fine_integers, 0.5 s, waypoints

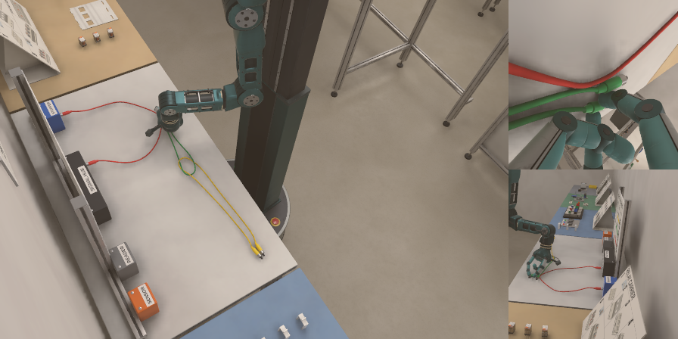R 201 -222 869, -38 -66 -65, -32 -57 76, 24, tips 0 30 107, 13 8 153, -14 8 154. Base. Camera 801 755 2256, -42 -35 -84, -75 65 10
20124,-22209,86852,22183,-5827,-2746,2425,0,2986,10668,1342,775,15304,-1379,796,15405,0,0,0

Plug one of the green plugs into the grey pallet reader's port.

20144,-22217,86815,22189,-5824,-2740,620,0,2964,10582,62,49,14826,-3,-6,14779,1,0,1
